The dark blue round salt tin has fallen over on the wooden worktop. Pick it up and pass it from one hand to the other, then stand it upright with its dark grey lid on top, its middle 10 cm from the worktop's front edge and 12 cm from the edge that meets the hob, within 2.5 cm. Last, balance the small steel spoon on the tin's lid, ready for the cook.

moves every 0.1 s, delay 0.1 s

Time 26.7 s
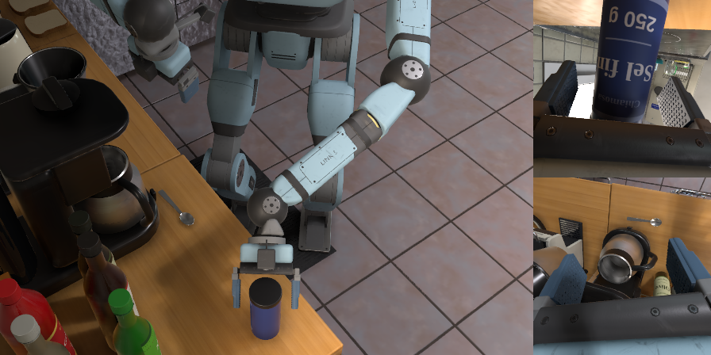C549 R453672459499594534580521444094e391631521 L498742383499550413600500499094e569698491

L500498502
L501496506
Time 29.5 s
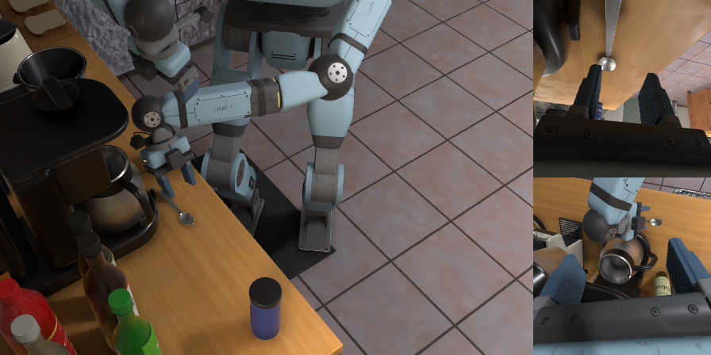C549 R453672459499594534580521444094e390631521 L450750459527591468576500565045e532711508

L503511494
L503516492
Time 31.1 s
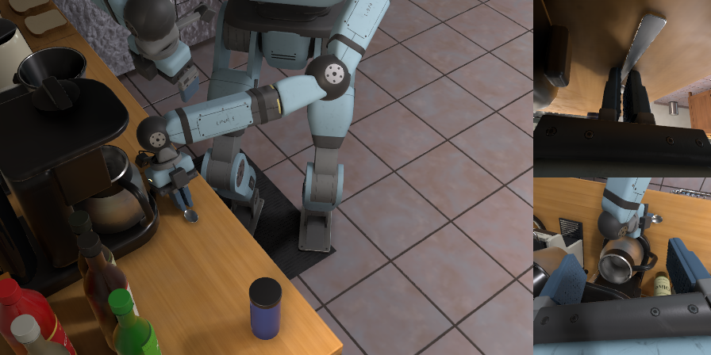C549 R453672459499594533580521444094e390631521 L452761456527591468576500565007e531713510

hold
hold
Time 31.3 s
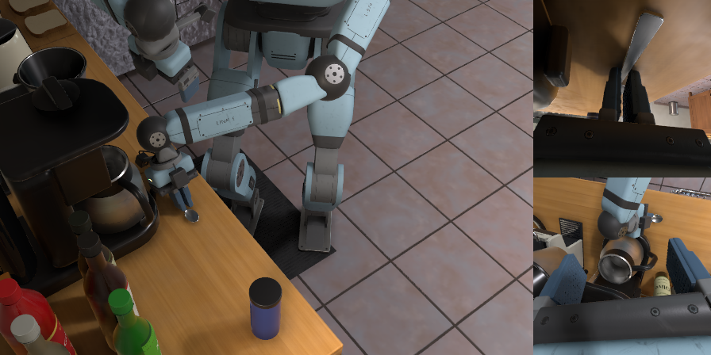C549 R453672459499594533580521444094e390631521 L452761456527591468576500565007e531713510

L503498501
L506493502
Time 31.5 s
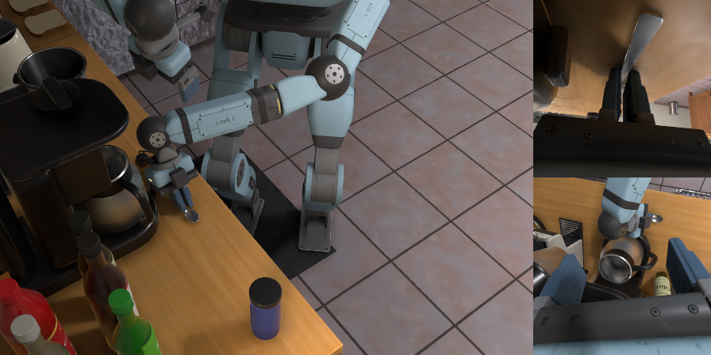C549 R453672459499594533580521444094e391631521 L452761456528591468576500565007e532713510

L511483500500502500500
L517476496500504500500e524497485
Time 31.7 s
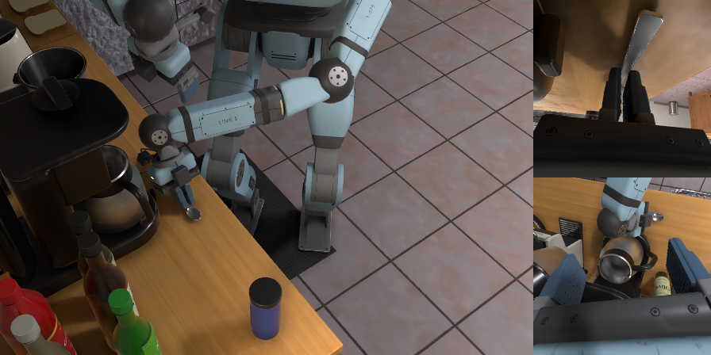C549 R453672459499594534580521444094e391631521 L455757456527591467577500564007e535714508

L522472487500508500500
L525471478501511500500
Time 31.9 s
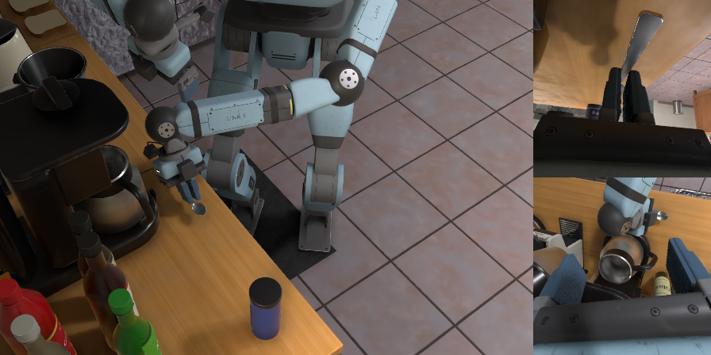C549 R453672459499594533580521444094e391631521 L459751454525591466581500559007e542713504

L526471469501513500500
L526473465500515500500
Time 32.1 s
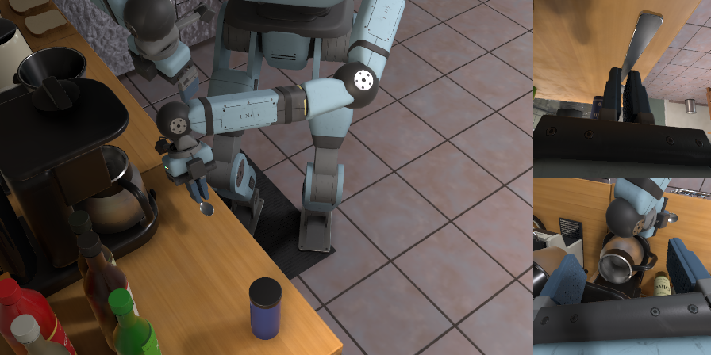C549 R453672459499594533580521444094e390631521 L465745447521591464586500551007e548710500

L526473464500516500500
L526473463500516500500
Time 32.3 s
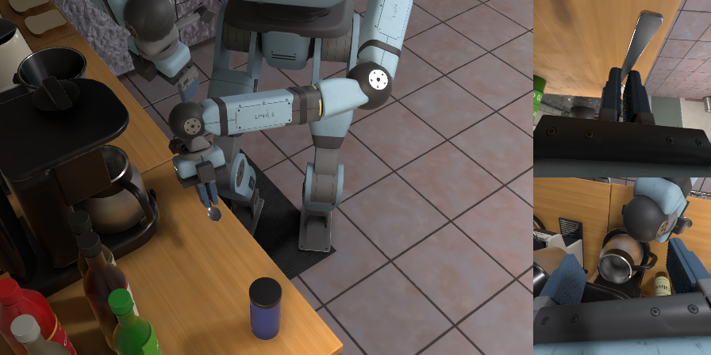C549 R453672459499594533580521444094e391631521 L471739439516591462592500539007e555707497

L526473463499515500500e526479484
L526474463499515500500
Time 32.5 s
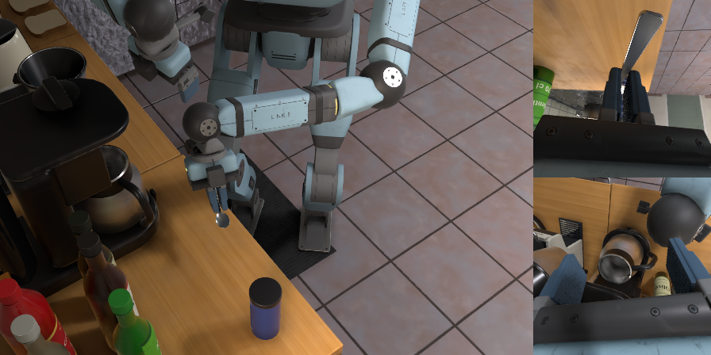C549 R453672459499594533580521444094e391631521 L477733431512591459596500528007e561702493

L525474463500516500500
L524477462500516500500
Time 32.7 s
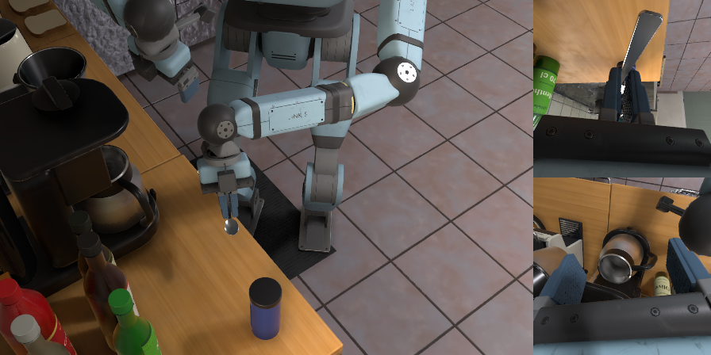C549 R453672459499594533580521444094e391631521 L483727423507591458599500516007e566698491

L522482459500516500500
L519488457500516500500
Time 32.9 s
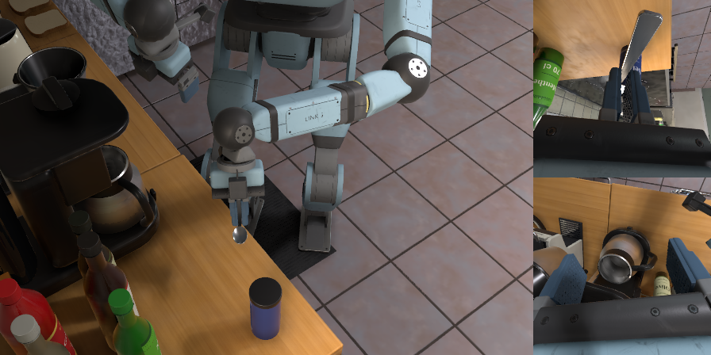C549 R453672459499594533580521444094e391631521 L488723414501591458600500503007e569694489

L516495454499516500500
L514501452499517500500
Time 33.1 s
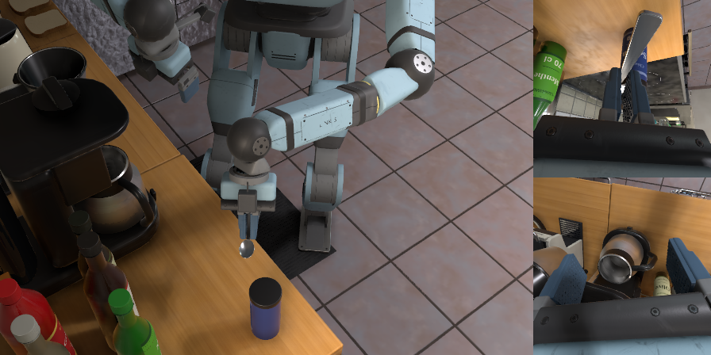C549 R453672459499594533580521444094e391631521 L492721404496591458600500491007e569691488

L512504453500516500500
L510505458500514500500
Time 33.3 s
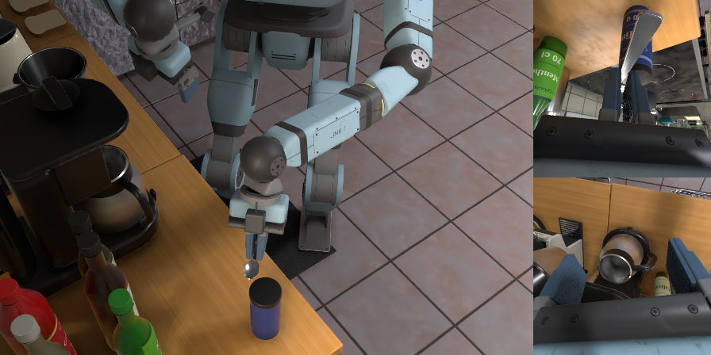C549 R453672459499594533580521444094e391631521 L495722393491591459598500478007e564687488

L507506468499511500500
L505508479499508500500
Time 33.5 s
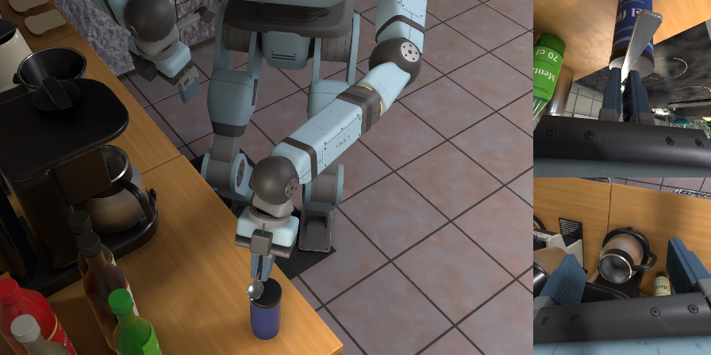C549 R453672459499594534580521444094e391631521 L497723385487591460595500470007e558683488

L502509489
L500509497
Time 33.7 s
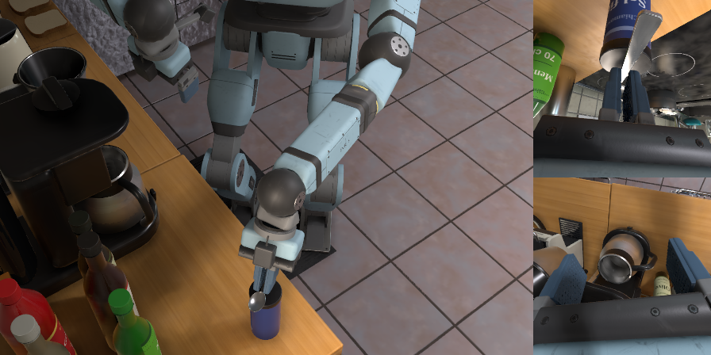C549 R453672459499594533580521444094e391631521 L498725383485591460594500466007e554681488

L499507500
L500504500
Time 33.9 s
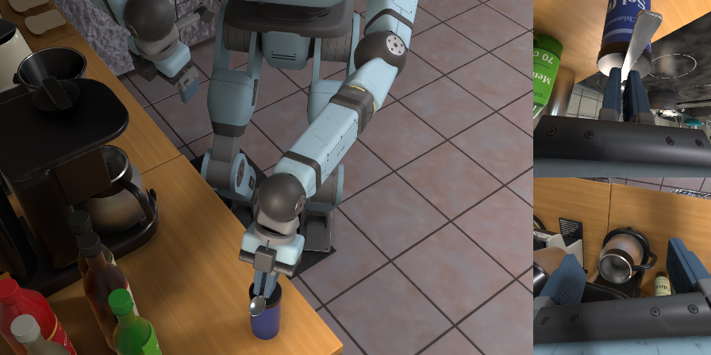C549 R453672459499594534580521444094e391631521 L498727383486591460594500467007e553682489

hold
hold
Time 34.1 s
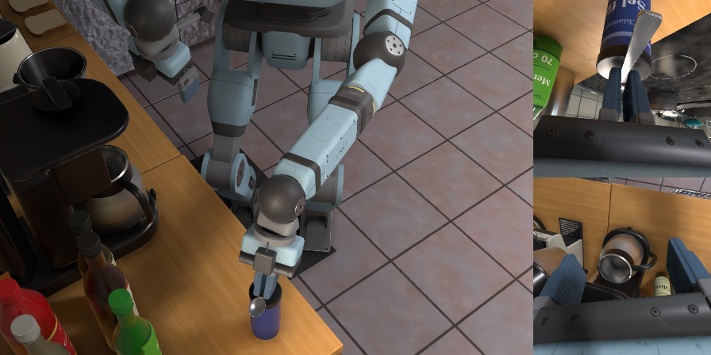C549 R453672459499594534580521444094e391631521 L498727383486591460594500467007e553682489

L500501500500501500525
hold
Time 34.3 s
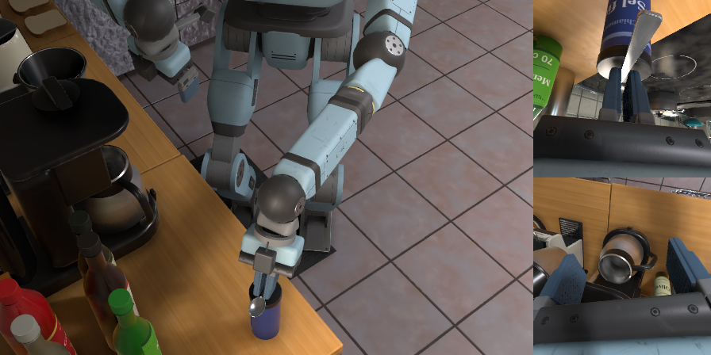C549 R453672459499594533580521444094e390631521 L498727383486591460594500466007e553682489

hold
hold
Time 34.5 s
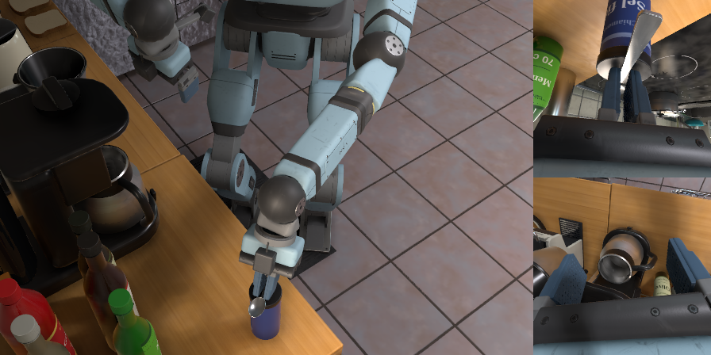C549 R453672459499594534580521444094e391631521 L498727383485591460594500466030e553682489

hold
hold
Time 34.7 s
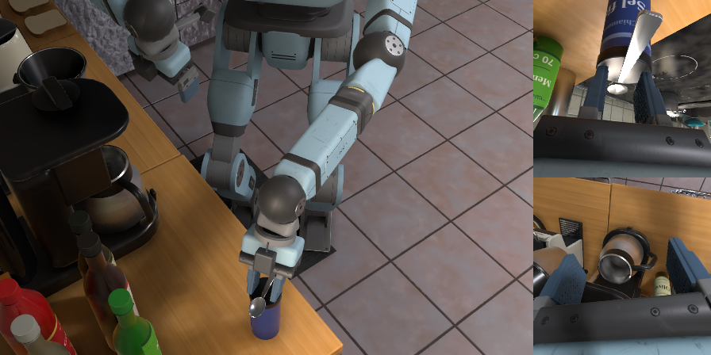C549 R453672459499594534580521444094e391631521 L498727383485591460594500466032e553682489

L500498500500500500540
L500494500500500500540
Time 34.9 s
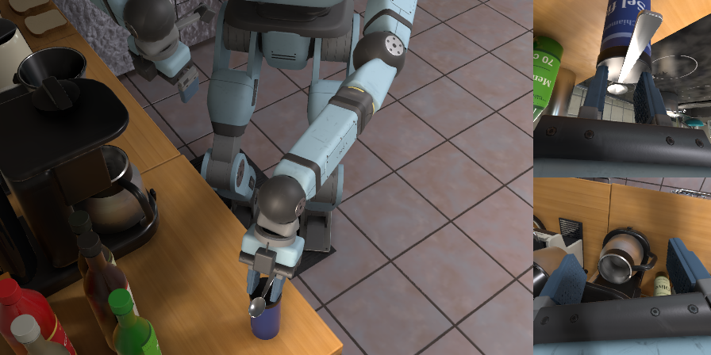C549 R453672459499594534580521444094e391631521 L498727383485591460594500466053e553682489

L500488503500499500540
L500482507
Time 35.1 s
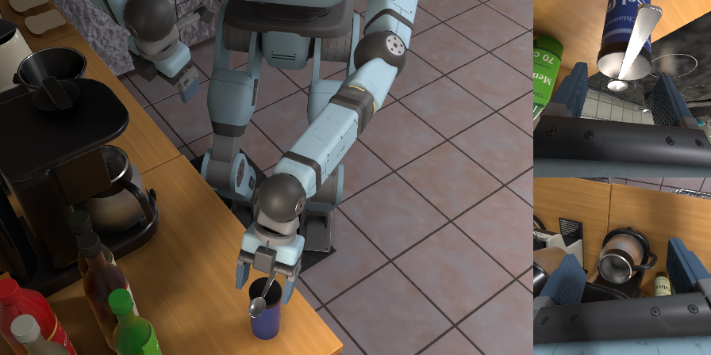C549 R453672459499594534580521444094e391631521 L498724383486591460594500466072e554682488

L501477515e530502494
L502473523
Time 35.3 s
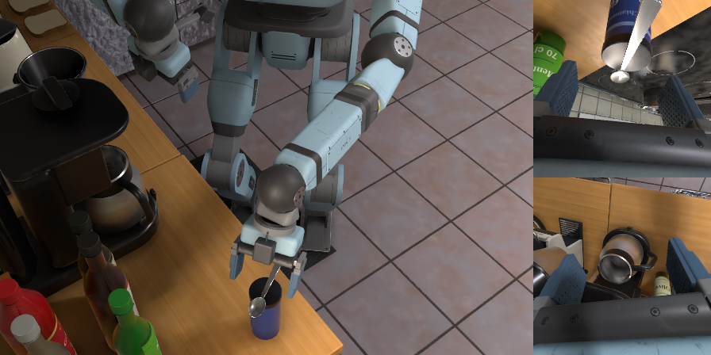C549 R453672459499594534580521444094e391631521 L498719386486591460594500467093e561682487

L502474528
L502477529
